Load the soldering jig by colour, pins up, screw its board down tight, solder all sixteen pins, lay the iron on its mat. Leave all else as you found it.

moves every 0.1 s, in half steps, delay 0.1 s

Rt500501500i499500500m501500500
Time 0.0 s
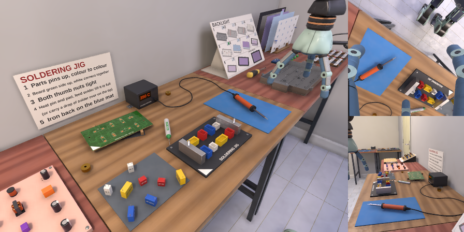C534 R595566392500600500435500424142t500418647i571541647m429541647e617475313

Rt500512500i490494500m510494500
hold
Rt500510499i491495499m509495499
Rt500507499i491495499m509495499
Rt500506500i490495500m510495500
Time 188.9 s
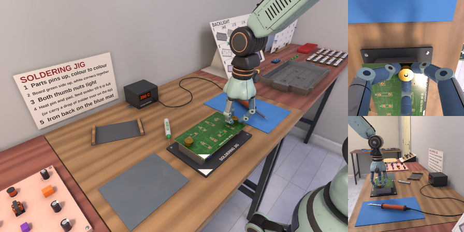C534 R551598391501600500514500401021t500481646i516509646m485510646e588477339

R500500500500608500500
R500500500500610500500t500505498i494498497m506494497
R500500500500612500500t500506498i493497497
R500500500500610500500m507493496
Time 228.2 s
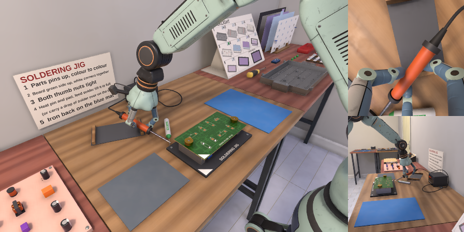C534 R468601389468595504540510591038t500490640i528522647m471521647e553495355

hold
hold
hold
R500482500
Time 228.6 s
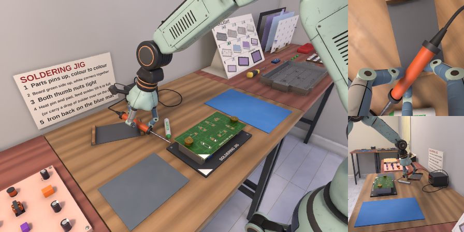C534 R468601389468595504540510591038t500490640i528522647m471521647e553495355

R504462497503500504500
R519436493503500508500
R539422489504500509500
R570440485506500509500
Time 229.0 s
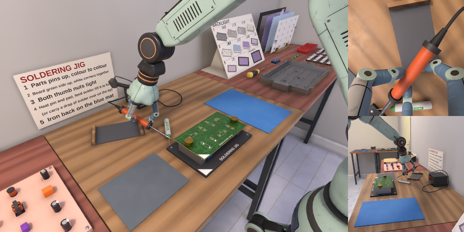C534 R469593389465594505540509591038t500490640i528522647m471521647e558491352

R596470481506500509500
R604486477504500509500
R600490478504500509500
R580498483503500508500
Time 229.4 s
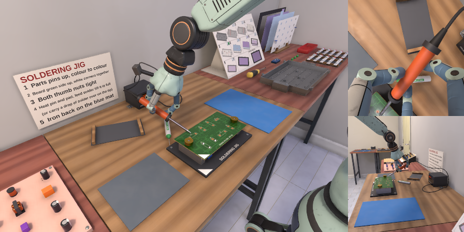C534 R485585385459591509539509592038t500490640i528522647m471521647e577480344

R557506488503500504500
R531510492502500502500
R512512498
R502510502
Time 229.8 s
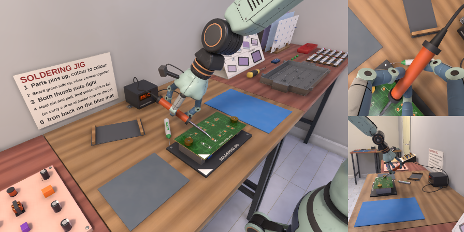C534 R501585382454588511539509592038t500490640i528522647m471521647e587477338

R500508502
R500504500
hold
hold
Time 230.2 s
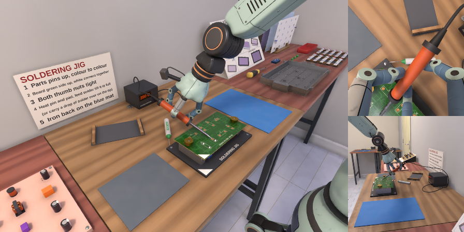C534 R501587382454588511539509592038t500490640i528522647m471521647e586477339

hold
hold
hold
hold
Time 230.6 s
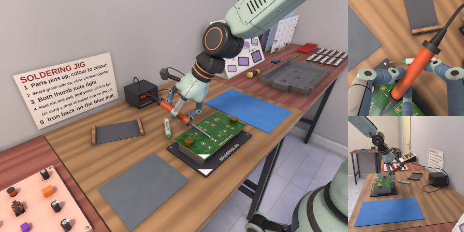C534 R501587382454588511539509592038t500491640i528522647m471521647e586477339

hold
hold
hold
hold
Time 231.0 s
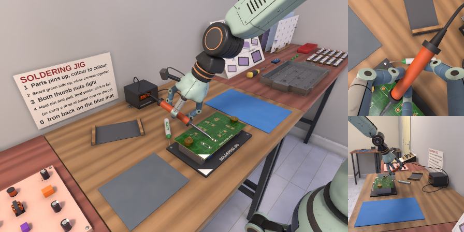C534 R501587382454588511539509592038t500491640i528522647m471521647e586477339

hold
hold
hold
hold
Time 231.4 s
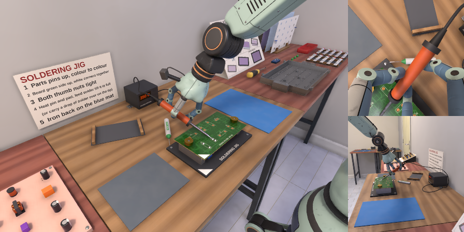C534 R501587382454588511539509592038t500491640i528522647m471521647e586477339

R494488501
R480478504498500498500
R447484512497498494500
R414500520497498492500
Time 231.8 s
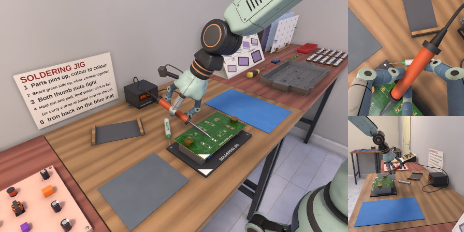C534 R499584382455588511539509592038t500491640i528522647m471521647e586477339

R394510523494500491500
R392514524494500491500
R404530521496500491500
R420548519496500491500
